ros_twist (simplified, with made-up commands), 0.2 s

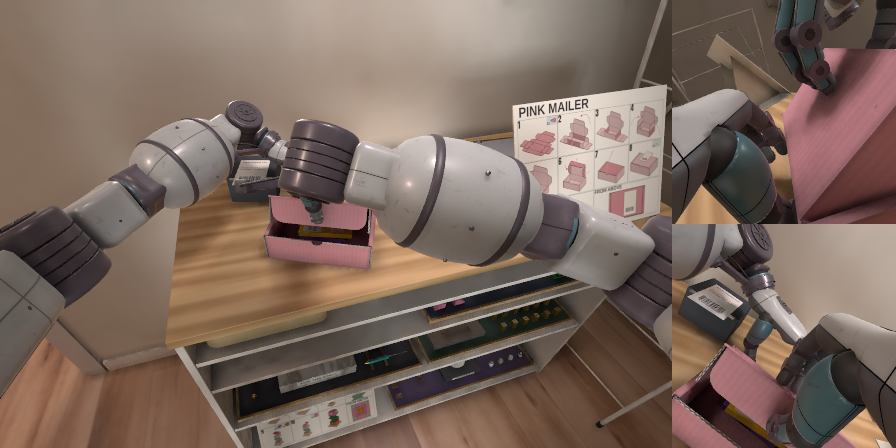R 728 77 127, 25 -2 -97, 97 8 25, 37, tips 21 29 153, 29 86 154, 6 86 154. L 837 83 43, -22 -35 -91, 0 93 -36, 60, tips 21 -18 153, 30 -98 155, 6 -98 154. Base. Head 4 41. Camera 228 6 512, 75 5 -66, 7 -100 0

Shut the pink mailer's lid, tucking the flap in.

right_twist: {linear: {x: -0.042, y: 0.001, z: -0.063}, angular: {x: -0.05, y: -0.45, z: -0.01}}
right_gripper: {position: 0.022}
right_thumb: {thumb_x: 0.000, thumb_y: 0.000, thumb_z: 0.000}
right_index: {index_x: 0.000, index_y: 0.000, index_z: 0.000}
right_middle: {middle_x: 0.000, middle_y: 0.000, middle_z: 0.000}
left_twist: {linear: {x: 0.000, y: 0.000, z: 0.000}, angular: {x: 0.00, y: 0.00, z: 0.00}}
left_gripper: {position: 0.060}
left_thumb: {thumb_x: 0.000, thumb_y: 0.000, thumb_z: 0.000}
left_index: {index_x: 0.000, index_y: 0.000, index_z: 0.000}
left_middle: {middle_x: 0.000, middle_y: 0.000, middle_z: 0.000}
cmd_vel: {linear: {x: 0.000, y: 0.000}, angular: {z: 0.00}}
head: {pan: 0.00, tilt: 0.00}
